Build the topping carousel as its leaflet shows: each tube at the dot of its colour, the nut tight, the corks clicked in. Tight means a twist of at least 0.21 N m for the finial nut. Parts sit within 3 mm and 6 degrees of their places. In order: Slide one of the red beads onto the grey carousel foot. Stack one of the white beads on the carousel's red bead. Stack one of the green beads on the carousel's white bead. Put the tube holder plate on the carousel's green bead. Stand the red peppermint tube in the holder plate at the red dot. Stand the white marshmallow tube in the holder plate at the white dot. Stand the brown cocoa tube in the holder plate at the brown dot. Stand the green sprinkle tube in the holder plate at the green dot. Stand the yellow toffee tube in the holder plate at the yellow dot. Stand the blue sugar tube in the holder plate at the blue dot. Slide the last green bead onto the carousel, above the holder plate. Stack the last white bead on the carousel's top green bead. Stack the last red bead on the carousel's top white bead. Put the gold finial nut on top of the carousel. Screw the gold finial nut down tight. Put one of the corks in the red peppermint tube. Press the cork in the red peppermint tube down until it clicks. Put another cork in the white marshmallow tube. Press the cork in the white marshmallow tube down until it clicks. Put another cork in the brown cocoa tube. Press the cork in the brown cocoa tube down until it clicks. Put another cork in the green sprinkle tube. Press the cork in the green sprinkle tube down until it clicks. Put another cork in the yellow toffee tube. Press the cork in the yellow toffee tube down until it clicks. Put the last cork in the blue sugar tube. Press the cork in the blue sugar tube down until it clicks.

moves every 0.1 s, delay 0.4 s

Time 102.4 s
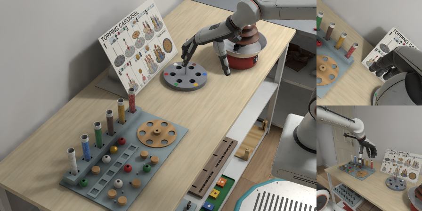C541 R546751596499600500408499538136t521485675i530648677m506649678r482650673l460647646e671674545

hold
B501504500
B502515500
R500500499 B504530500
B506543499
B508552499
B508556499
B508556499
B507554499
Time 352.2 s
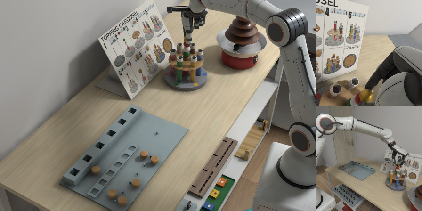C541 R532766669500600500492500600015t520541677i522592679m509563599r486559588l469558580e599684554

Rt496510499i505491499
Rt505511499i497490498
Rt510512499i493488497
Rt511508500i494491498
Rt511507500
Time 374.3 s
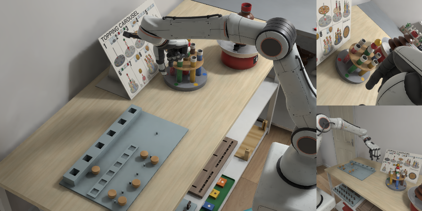C541 R509765608507600501543496590021t521537676i522596678m509562605r486557594l470556584e586682534

R483512450498499499500
R484511451498498499500
R484511450498498499500
R483512449498498498500
R484513450
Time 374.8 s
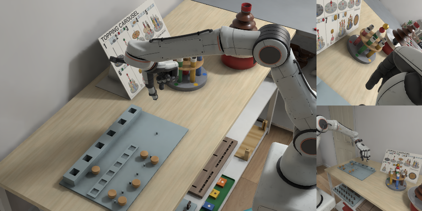C541 R499772580510600499541497591021t521537676i522596678m509562605r486557594l470556584e581684526

R484512451498498499500
R484511450
R484512450498498499500
R484512451
R484512451498498500500
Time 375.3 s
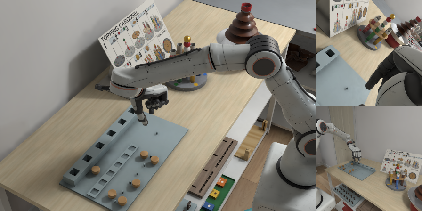C541 R490779553513599498537497593021t521537676i522596678m509562605r486557594l470556584e573688518

R485512451
R485513450498498500500
R485513451
R485513451498498500500
R485514452
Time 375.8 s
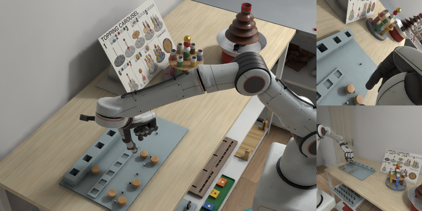C541 R481786525515599498534497594021t521537676i522596678m509562605r486557594l470556584e564697507

R486516455499498501500
R487519458
R491517470498499501500
R495515483
R497508493
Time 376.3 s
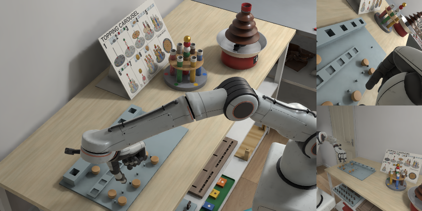C541 R473794498516599497531498595021t521537676i522596678m509562605r486557594l470556584e555711495

hold
hold
hold
R501499501
hold
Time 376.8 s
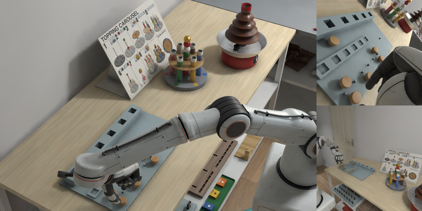C541 R470800489515599496530499595021t521537676i522596678m509562605r486557594l470556584e551719491

R501499502
R501499503
hold
hold
hold
R503507502
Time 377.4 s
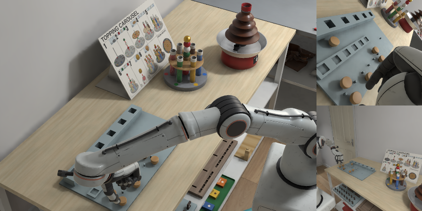C541 R470800489515599496530499595021t521537676i522596678m509562605r486557594l470556584e551719491

R505515504
R505519504
R503517503
R502515502
R502512501
R502507500
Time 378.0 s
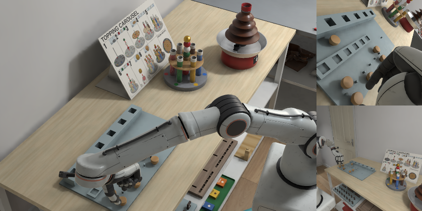C541 R471805490515599496530499595021t521537676i522596678m509562605r486557594l470556584e551718491

hold
hold
R501498501
Rt501503500i500497500
Rt500508500i500492500
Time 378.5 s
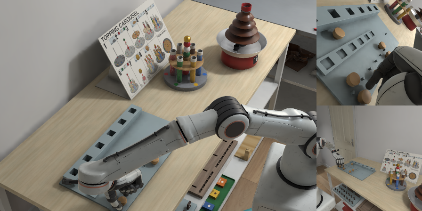C541 R471812491515599496530499595021t521537676i522596678m509562605r486557594l470556584e551720491

Rt501502500i500498500
Rt500505499i500495498m500500498r500500498l501500498
Rt500502500i500495500m499500500r499500500l501500500
Rt500499501i500500501m500500501r500500501
Rt500501500i500499500m500500501r500500501
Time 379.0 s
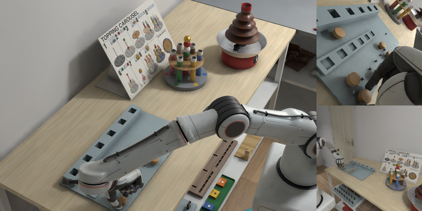C541 R471812491515599496530499595014t521542676i522591678m509562605r486557594l470556584e551720491

Rt501505499i501496498m500500496r500500496l500500497
R501498500i500495498l501500496
R501490500t500508498i500493498m500500495r500500496l501501496
R501482501m500500495r500500496l501501496
R502481506500499500500i501494499r500500496
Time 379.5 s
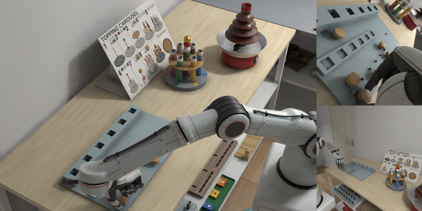C541 R471811491515599496530499595013t521542676i522589678m509562604r486557593l470556584e551720491

R504485513500498500500m500500496r500501496l500501497
R507486526500496500500m500500496r500501496l500501497
R510486538500495499500
R512486547499494499500m500500496r500501496l500501497
R513487550499493499500
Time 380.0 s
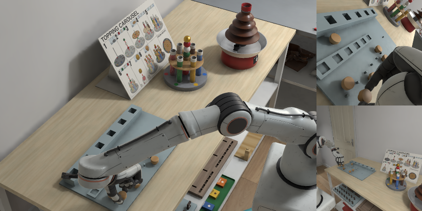C541 R471805493515599496529499596011t521543676i522589678m509562597r486557586l470557577e553715493

R514487550500492499500m500501496r499502498l500501498
R514489550501492499500
R514489551501493499500t501506499m500502498r499502499l500501499
R514489551500493499500
R514489551500492500500
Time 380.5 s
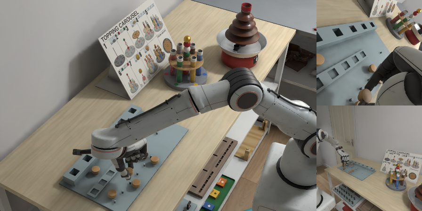C541 R477798517517599496517501599012t521543676i522589678m509562591r486559581l469559573e562700504

R514489551501492500500
R514489552501493500500
R514489552500493500500
R514489551500493500500
R514489551501493501500
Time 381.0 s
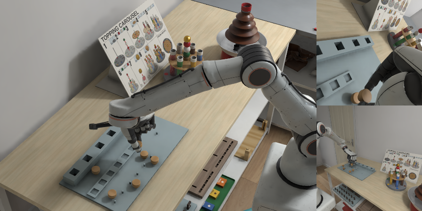C541 R484793545518598498502502600013t521543676i522589678m509564589r485560580l469560572e572689515

R514490551501493501500
R514489551500493501500
R513489551500493501500
R514489551501493501500
R514490550501493501500
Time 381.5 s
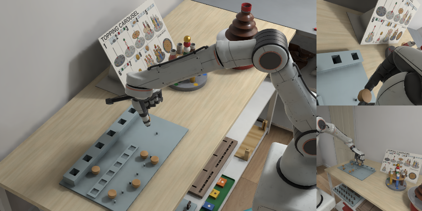C541 R492788573518598500489503599013t521543676i522589678m509564589r485560580l469560572e582683524

R514490551501493501500
R513490551501494501500
R513490551501494501500
R514490551501493501500
R515490550502493501500
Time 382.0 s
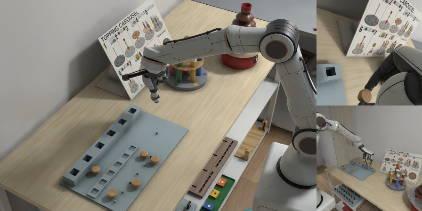C541 R499783601518598501475503597013t521543676i522589678m509564589r485560580l469560572e589680532

R515490550502494501500
R515491550501494501500
R515491551501494502500
R516491550502494502500
R517491551502494502500
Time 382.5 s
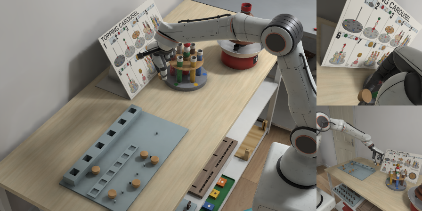C541 R506778628517599504463503593013t521543676i522589678m509564589r485560580l469560572e592681540

R516492549501494502500
R516493547501494501500
R515495543502494501500
R511498532502496502500
R507500520501497502500
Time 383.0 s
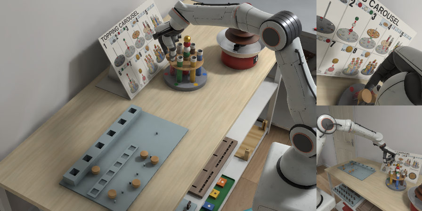C541 R514774656514599506453502588013t521543676i522589678m509564589r485560580l469560572e594685551

R503500509
hold
hold
hold
R501499499501500500500
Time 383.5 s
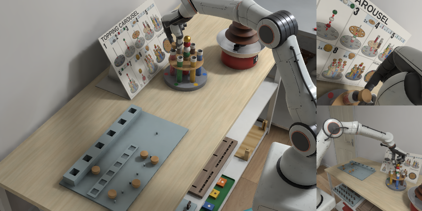C541 R519773671512599508446500584013t521543676i522589678m509564589r485560580l469560572e594689559

R500500498t501508498i501492498
R497503495t501511497i501489497
R494506494t501512497
R496506495i502488497r500501499
R499505498
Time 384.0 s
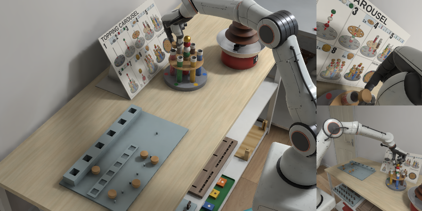C541 R519773671512599509446499584013t521543676i522589678m509564589r485560580l469560572e594689559

R501504499
R501505499
R501504499
R501503499
hold
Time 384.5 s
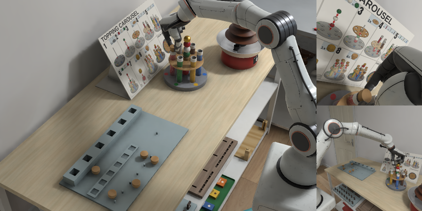C541 R517777669512599509446499584012t521543676i522589678m509564589r486561579l469560572e593689559

hold
hold
hold
hold
R500499498
hold
